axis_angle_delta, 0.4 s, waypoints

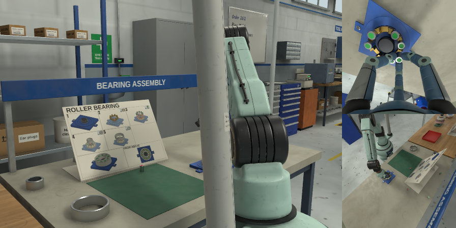R 401 -400 946, 0 0 -100, -1 -100 0, 13, tips 0 -14 147, 13 7 147, -13 7 147. Base. Camera -395 631 1327, 72 -68 -17, -69 -73 1

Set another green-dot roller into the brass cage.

position: 0.0 0.0 -1.5; rotation: 0.21 0.32 0.92 0.1; gripper: 0.0; thumb: 0.0 0.8 -0.3; index: -1.1 -0.6 -0.6; middle: 0.9 -0.5 -0.5
base: 0.0 0.0 0.0
